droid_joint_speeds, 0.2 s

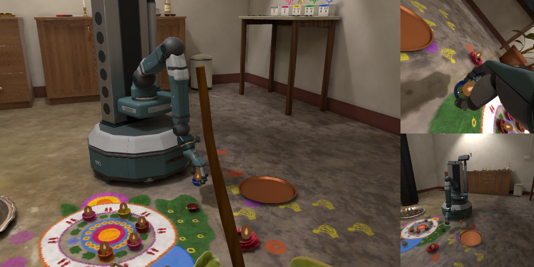R joints 14 54 123 -34 0, 518 -95 119, 0 0 -100, 97 -24 0, 47, tips 15 15 124, 21 78 125, 4 78 125. Torso joints 25. Base. Camera 1453 -1146 815, -63 71 -32, 75 66 0

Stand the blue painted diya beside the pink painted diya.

[0.54, -0.02, 0.01, 0.04, 0.01, 0.66, 0.000, 0.000, 0.000, 0.000, 0.000, 0.000, 0.000, 0.000, 0.000, 0.000, 0.000, 0.000, 0.00]
